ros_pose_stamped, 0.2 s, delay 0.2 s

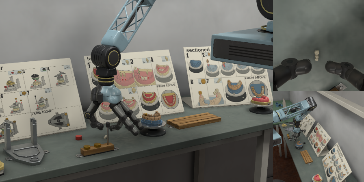R 584 296 36, 0 0 -100, -89 -46 0, 23, tips 0 -24 158, 30 125 157, 0 22 160, -30 124 158. Camera -631 1381 600, 68 -69 -25, -71 -70 1
pose: {position: {x: 0.5840, y: 0.2962, z: 0.0362}, orientation: {x: -0.855, y: 0.518, z: 0.002, w: 0.000}}
gripper: {position: 0.0234}
thumb: {thumb_x: 0.0000, thumb_y: -0.0245, thumb_z: 0.1577}
index: {index_x: 0.0303, index_y: 0.1246, index_z: 0.1569}
middle: {middle_x: 0.0000, middle_y: 0.0222, middle_z: 0.1601}
ring: {ring_x: -0.0303, ring_y: 0.1237, ring_z: 0.1580}

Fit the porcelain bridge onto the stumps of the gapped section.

pose: {position: {x: 0.5843, y: 0.2961, z: 0.0329}, orientation: {x: -0.856, y: 0.517, z: 0.001, w: 0.002}}
gripper: {position: 0.0233}
thumb: {thumb_x: 0.0000, thumb_y: -0.0244, thumb_z: 0.1577}
index: {index_x: 0.0303, index_y: 0.1246, index_z: 0.1573}
middle: {middle_x: 0.0000, middle_y: 0.0223, middle_z: 0.1601}
ring: {ring_x: -0.0303, ring_y: 0.1248, ring_z: 0.1569}
